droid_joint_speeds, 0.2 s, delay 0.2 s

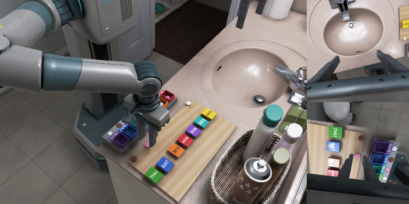R joints 113 46 -121 111 -80 72 -37, 565 -270 50, 0 0 -100, -99 -10 0, 32. L joints 114 49 -91 106 110 -102 58, 550 282 243, 0 0 -100, 0 -100 0, 128. Torso joints 584. Camera 899 -579 726, -47 48 -74, 71 70 0

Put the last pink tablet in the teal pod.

[-0.02, 0.00, -0.01, 0.00, -0.02, -0.02, 0.00, 0.75, 0.00, 0.00, 0.00, 0.00, 0.00, 0.00, 0.00, 0.00, 0.000]
